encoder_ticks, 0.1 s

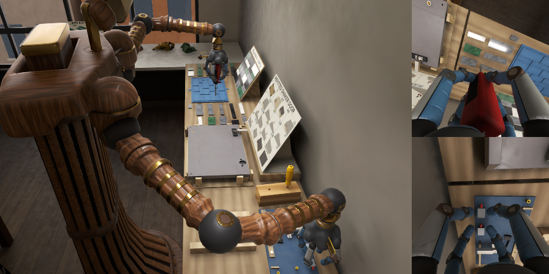R joints 63 78 -99 81 79 -79 -103, 714 -504 70, 0 0 -100, -56 83 0, 49, tips 0 -34 179, 34 0 179, 0 35 179, -34 0 178. L joints 79 101 -99 89 101 -82 -25, 618 642 281, -2 0 -100, -83 56 2, 35, tips 0 30 176, 27 -2 176, -1 -25 176, -27 1 176. Torso joints 401. Base. Camera 181 -1121 1097, 17 80 -57, 98 -21 -1
2761,2933,923,2973,2946,1144,875,49,0,-34,179,34,0,179,0,35,179,-34,0,178,2942,3200,923,3063,3202,1111,1759,35,0,30,176,27,-2,176,-1,-25,176,-27,1,176,401,0,0,2048

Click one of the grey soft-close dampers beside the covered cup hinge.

2760,2925,919,2969,2939,1148,886,49,0,-34,179,34,0,179,0,35,179,-34,0,179,2942,3201,923,3064,3203,1110,1759,20,-1,5,162,-5,0,156,0,5,157,6,1,155,401,0,0,2048
